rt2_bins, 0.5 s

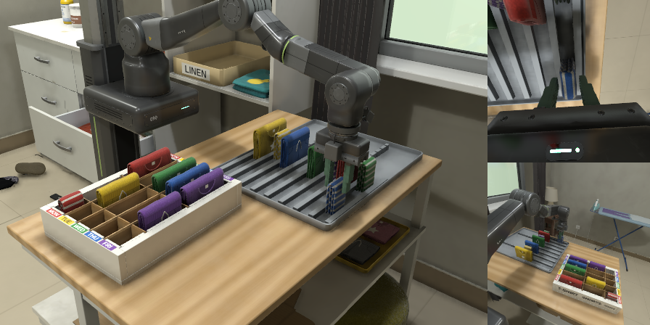R 821 -60 80, 0 0 -100, 100 1 0, 34. Base. Camera 1324 -944 638, -59 66 -45, 74 67 1

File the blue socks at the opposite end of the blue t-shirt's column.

0 128 128 128 128 128 128 219 128 128 128
